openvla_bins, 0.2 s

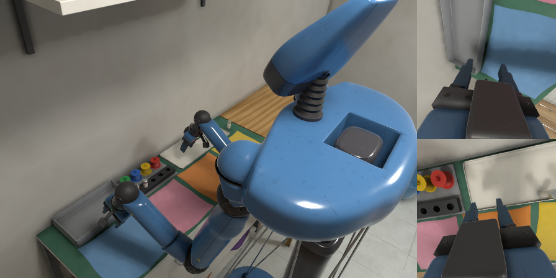R -108 39 1619, -36 58 73, 61 -44 66, 44. L -353 288 1207, -42 52 74, 67 73 -14, 60. Base. Camera 1113, 7 -80 -60

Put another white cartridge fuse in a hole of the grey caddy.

148 114 149 128 128 128 119 128 128 128 128 128 128 163 128 128 128
